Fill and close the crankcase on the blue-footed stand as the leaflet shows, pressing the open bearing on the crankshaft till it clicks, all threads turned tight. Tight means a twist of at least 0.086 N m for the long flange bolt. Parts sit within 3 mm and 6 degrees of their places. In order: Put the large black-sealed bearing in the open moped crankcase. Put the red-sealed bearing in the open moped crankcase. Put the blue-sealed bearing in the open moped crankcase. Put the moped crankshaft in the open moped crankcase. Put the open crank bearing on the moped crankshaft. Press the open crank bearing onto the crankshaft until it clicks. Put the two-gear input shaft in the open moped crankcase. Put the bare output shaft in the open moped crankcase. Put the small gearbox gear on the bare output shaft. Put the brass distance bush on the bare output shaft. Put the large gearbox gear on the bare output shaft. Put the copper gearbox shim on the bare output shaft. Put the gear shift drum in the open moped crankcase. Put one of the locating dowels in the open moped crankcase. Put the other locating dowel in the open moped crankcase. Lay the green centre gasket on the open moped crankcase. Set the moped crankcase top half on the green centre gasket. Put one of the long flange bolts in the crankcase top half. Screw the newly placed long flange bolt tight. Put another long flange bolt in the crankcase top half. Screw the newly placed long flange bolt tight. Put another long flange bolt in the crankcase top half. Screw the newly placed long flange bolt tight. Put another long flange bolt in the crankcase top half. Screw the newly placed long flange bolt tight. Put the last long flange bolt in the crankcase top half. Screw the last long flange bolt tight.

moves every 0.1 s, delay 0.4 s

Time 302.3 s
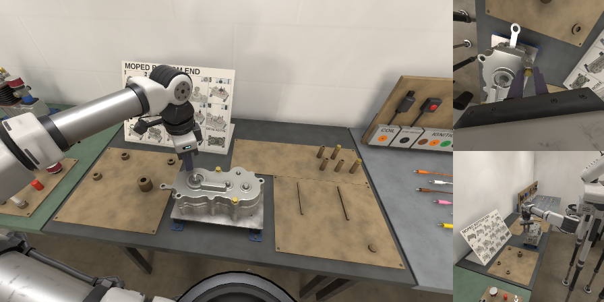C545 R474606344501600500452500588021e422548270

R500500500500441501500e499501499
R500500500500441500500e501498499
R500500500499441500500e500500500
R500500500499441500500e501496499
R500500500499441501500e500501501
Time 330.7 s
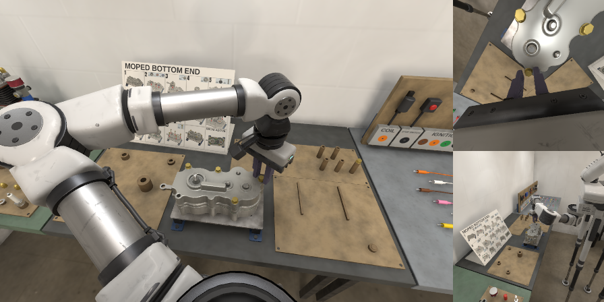C545 R523605333500600500420500559021e438548302

R500500500500441501500e500500501
R501500500500441500500e500504502
R500500500500443500500e501496498
R500500500500452500500
R500500500500464501500e502492498
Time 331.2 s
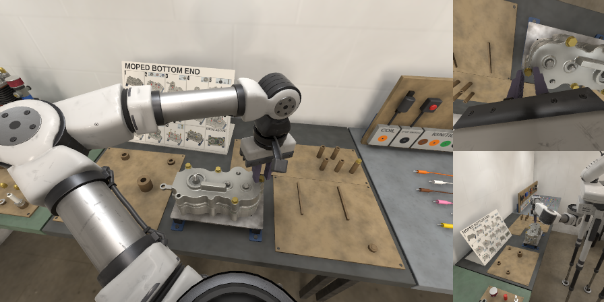C545 R523605333500600500408500460021e438547302

R500500500500480500500
hold
hold
R500499500500500500479
hold
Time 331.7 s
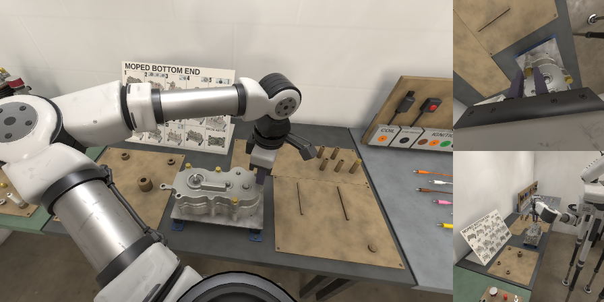C545 R524605333500600500467500406021e439545301

hold
hold
hold
hold
hold
hold
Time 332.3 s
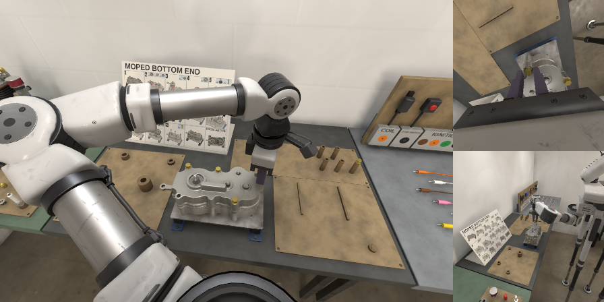C545 R523605333501600500470500405020e439545301

R500500500500524500500
R500500500500547500500e498523510
R501500500500558500500
R501500500500558499500
R501500500500559499500
R500500500500559499500
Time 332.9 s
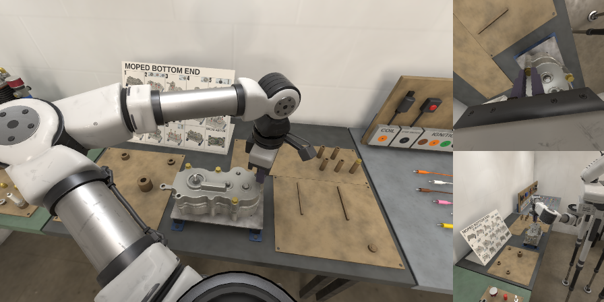C545 R523605333500600500450500413012e438546302

R500500500500559499500
R500500500500559499500e500508502
R500500500500559499500
R500500500500558499500e499497498
R500500500500558499500
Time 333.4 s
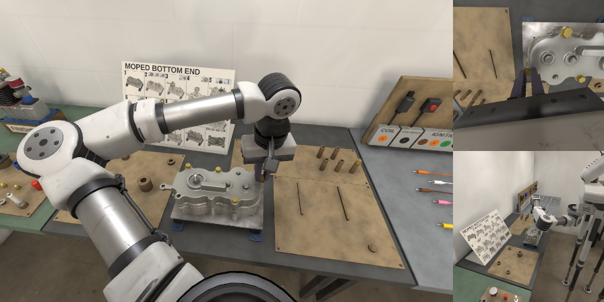C545 R523605333500600500400500499012e438559307

R500500500500559499500e500498499
R500500500500559499500e501500500
R500500500500559499500e501500500
R500500500500559499500e500499499
R500500500500559499500
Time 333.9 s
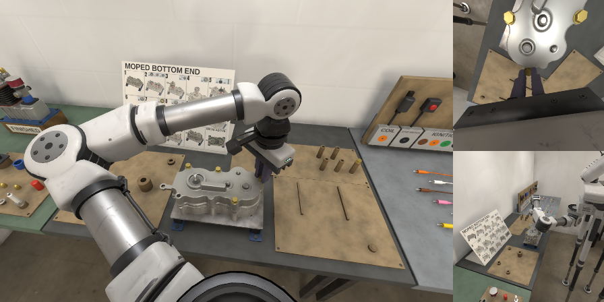C545 R523605333500600500448500585012e438561308

R500500500500559500500e500498500
R500500500500559500500e499500500
R500500500500559499500e500495498
R500500501500559499500e501500500
R500500501500558499500e500504501
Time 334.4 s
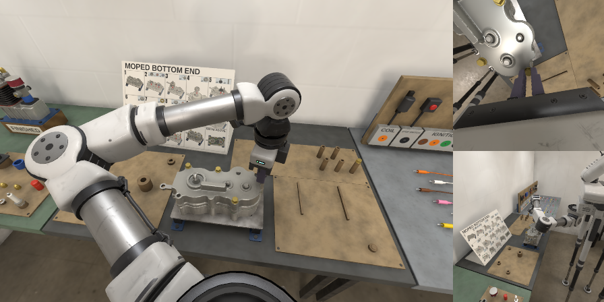C545 R523605333500600500548500588012e438562308

R500500501500558499500e500500500
R500500501500559499500
R500500501501557499500e501497499
R500500501501548499500e500496498
R501500501500536499510
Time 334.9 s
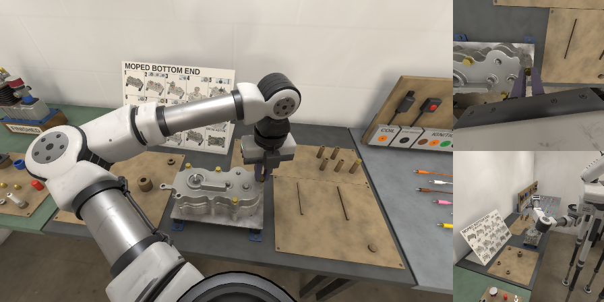C545 R523605333500600499600500503012e438562308

R501500501500520500509
hold
hold
hold
R500500500
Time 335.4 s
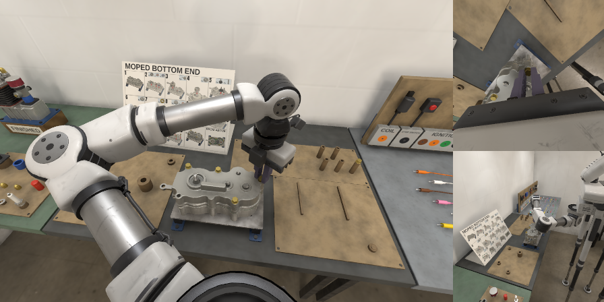C545 R523605333500600499570499429012e438562308

R499500499500496500500
R499500500500477500500
R500500500500456500500
R500500500500444500500
R500500499500441501500e500475491
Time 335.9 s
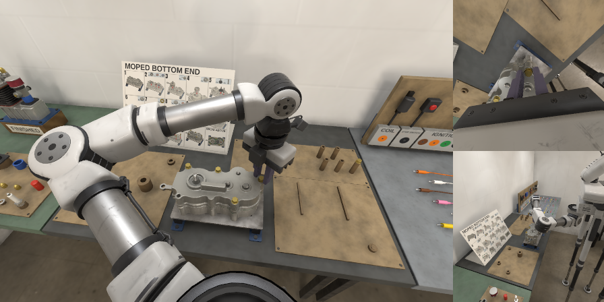C545 R524605333500600499569500427021e438562308

R500500500500441501500
R500500500500441501500
R500500500500441500500e501484493
R500500500500441500500e500492496
R500500500500441500500e499499499
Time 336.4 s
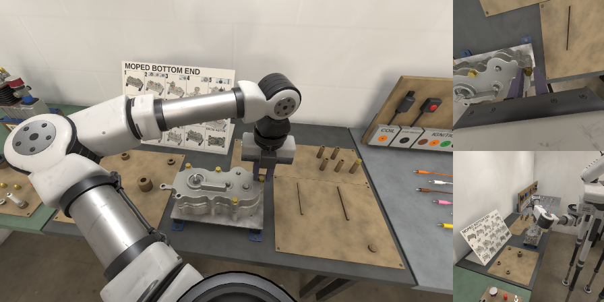C545 R523605333500600500600500501021e438555305

R500500500500441501500e500499500
R500500500500441501500e499505502
R500500500500441500500e500500499
R500500500500441500500e499503500
R500500500500441501500e500497499
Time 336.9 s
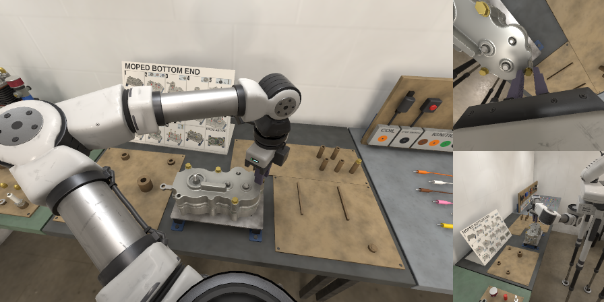C545 R523605333500600500549500587021e439547302

R500500500500441501500e500502501
R500500500500441501500e499496498
R500500500500441500500e499502500
R500500500500441501500e500497499
R500500500500441501500e500502501
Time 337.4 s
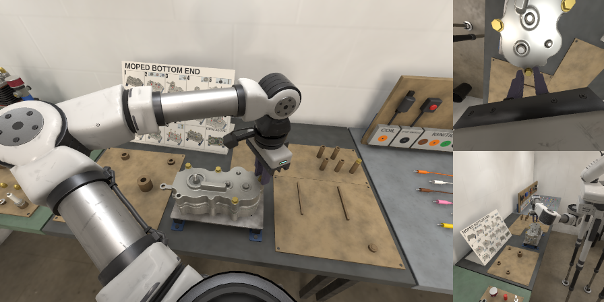C545 R524605333500600500449500586021e439548303

R500500500500441501500e501496499
R500500500500441500500e499502500
R500500500500441501500e499501500
R500500500500441501500e500504502
R500500500500443501500
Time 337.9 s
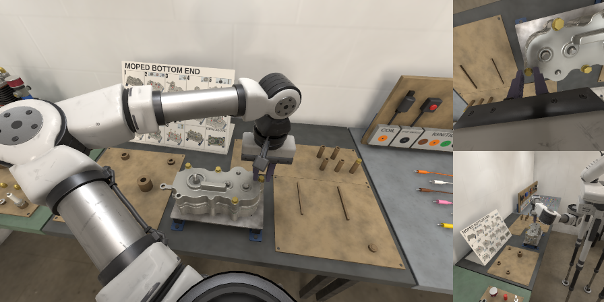C545 R523605333500600499400500500021e439547302

R500500500500452500500e501488495
R500500500500464500500
R500500500500480500500
hold
hold
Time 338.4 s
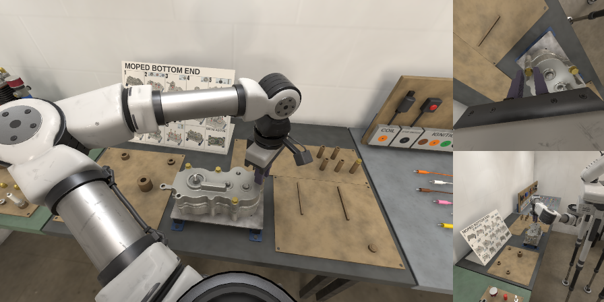C545 R523605333500600500448500414021e439547302

R500500500500500500479
hold
hold
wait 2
R500500500
hold
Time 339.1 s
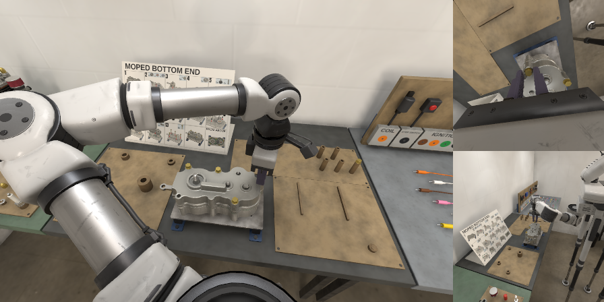C545 R523605333500600500471500404021e439543301

hold
R500500500500523500500
R500500500500546500500
R500500500500558499500e497529511
R500500500500559499500
R500500500500559499500
R500500500500559499500
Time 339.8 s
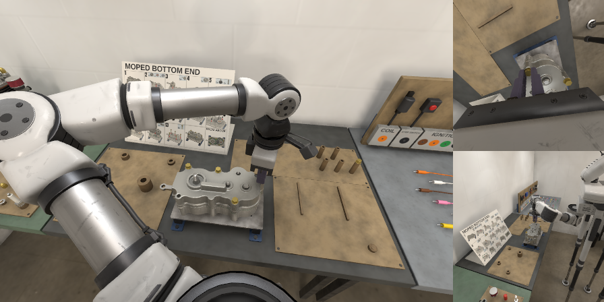C545 R523605333500600500461500408012e439544301

R500500500500559499500
R500500500500559499500
R500500500500559499500e500507502
R500500500500559499500
R500500500500559499500e499497498
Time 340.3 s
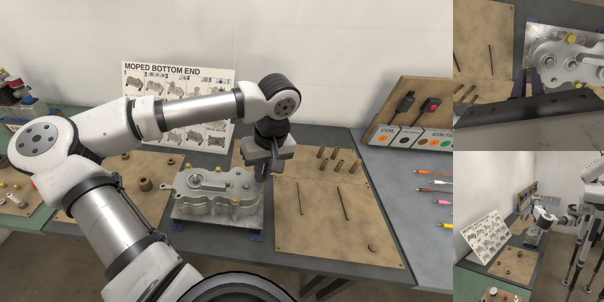C545 R523605333500600500401500487012e438557306

R500500500500559499500
R500500500500559499500e499497498
R500500500500559499500e500499499
R500500500500558499500e500501500
R500500500500559499500e501500500
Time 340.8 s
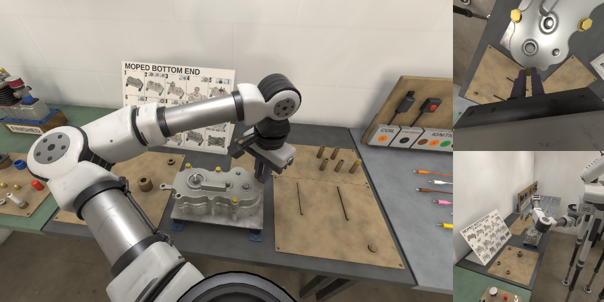C545 R523605333500600500439500579012e438562308

R500500500500559499500
R500500500500559500500e499497499
R500500500500559500500e500499500
R500500500500559499500e500495498
R500500500500559499500e501500500
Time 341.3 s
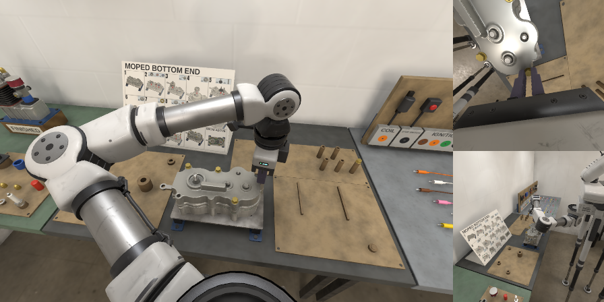C545 R523605333500600500537500593012e438562307

R500500500500559499500e500504501
R500500500500559500500e499500500
R500500500500557499500
R500500500500548499500
R501500500500536500510
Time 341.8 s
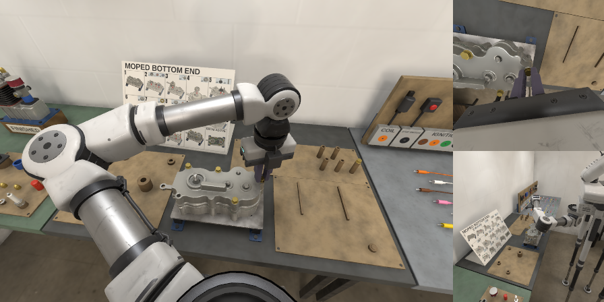C545 R523606333500600500599500515012e438561307

R501500500500520500509e501503502
hold
hold
R500500500500496500500
R500500500500477500500
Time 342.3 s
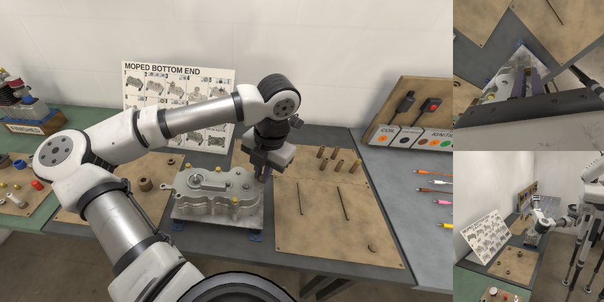C545 R523606333500600500574500432012e438565309

R500500500500455500500
R499500500500443500500
R499500500500441500500
R500500500500441500500
R500500500500441501500
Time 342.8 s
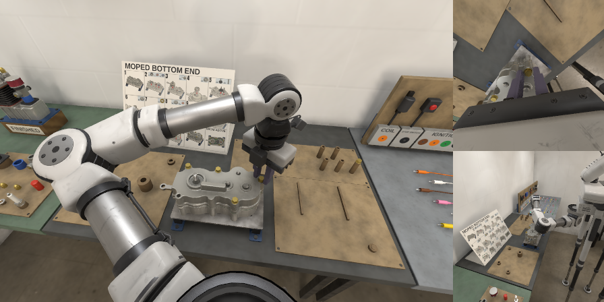C545 R524606333500600500577500436021e438564309

R500500500500441501500
R500499500500441500500
R500500500500441500500e500490495
R500500500500441500500e500496498
R500500500500441500500e499502500
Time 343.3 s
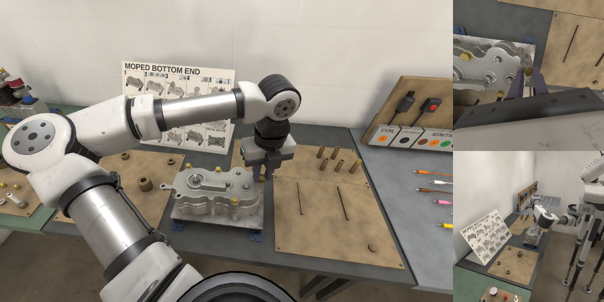C545 R524606333500600500594500533021e438553305

R500500500500441500500e500498499
R500500500500441500500e500502500
R500500500500441501500e500504502
R500500500500441501500e500503502
R500500500500441500500e501501501
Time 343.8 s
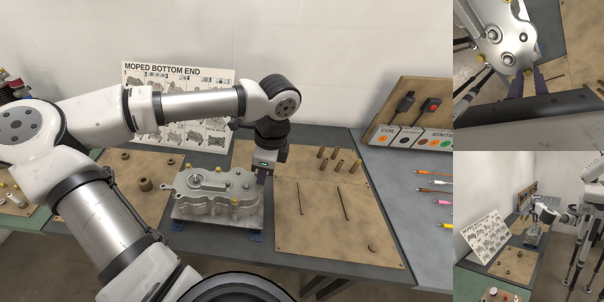C545 R523606333500600500519500598021e439547302

R500500500500441500500e500498499
R500500500500441500500e500501500
R500500500500441501500e500498499
R500500500500441501500e499501500
R500500500500441501500e499498499
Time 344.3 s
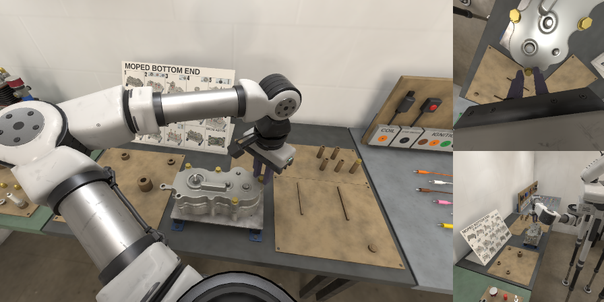C545 R524606333500600500424500565021e438548303

R500500500500441500500e500500500
R500500500500441500500e500498499
R500500500500443500500e500500500
R500500500500452501500e500503502
R500500500499464501500
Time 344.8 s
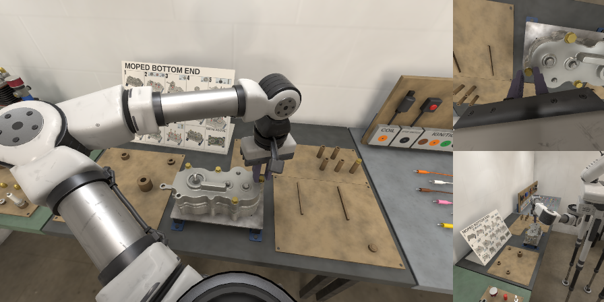C545 R524605333500600500405500467021e439547302

R500500500499480500500
hold
hold
R500500500501500500479
hold
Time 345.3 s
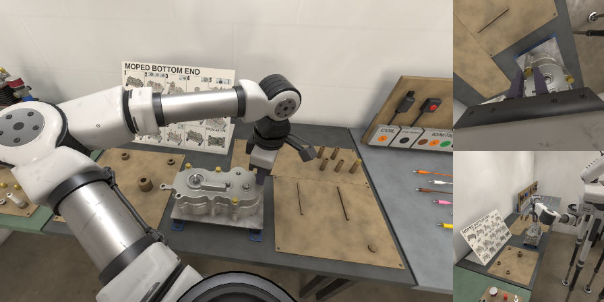C545 R524606333500600500466500406021e439547303

R500500500500500500500
hold
hold
hold
R500500500500522500500
